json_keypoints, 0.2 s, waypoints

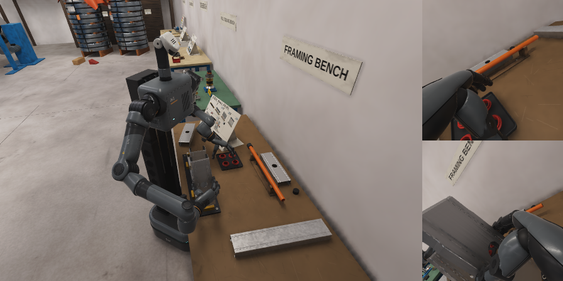R 415 -265 232, -65 75 -16, 75 66 5, 83, tips 17 -2 124, 28 97 126, 6 97 125, -17 98 122. L 341 101 101, 22 -19 -96, -87 -49 -10, 96, tips 17 18 120, 30 -111 121, 6 -112 122, -18 -112 118. Base. Camera 809 -873 984, -41 71 -57, 88 47 -3
{"right": {"points": [492.1, -354.8, 252.1, 376.0, -299.4, 229.6, 453.0, -231.4, 235.0], "thumb": [16.5, -2.1, 123.8], "index": [28.2, 97.3, 125.7], "middle": [5.6, 97.3, 124.6], "ring": [-17.2, 97.8, 121.5]}, "left": {"points": [314.1, 123.6, 215.8, 290.2, 72.4, 95.1, 390.8, 129.1, 106.9], "thumb": [17.3, 18.0, 119.6], "index": [29.6, -111.1, 121.1], "middle": [5.6, -112.3, 122.2], "ring": [-18.5, -111.9, 118.1]}, "base": [0.0, 0.0, 0.000]}

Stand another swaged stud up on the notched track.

{"right": {"points": [489.0, -349.7, 238.1, 376.9, -288.3, 235.4, 443.0, -230.5, 240.1], "thumb": [20.2, 44.2, 119.9], "index": [27.2, 74.2, 127.6], "middle": [5.6, 82.1, 123.7], "ring": [-18.1, 90.6, 122.5]}, "left": {"points": [314.0, 123.7, 215.8, 290.1, 72.5, 95.0, 390.7, 129.2, 106.9], "thumb": [17.4, 18.3, 119.5], "index": [29.6, -110.6, 121.7], "middle": [5.6, -111.6, 122.8], "ring": [-18.0, -112.0, 118.0]}}
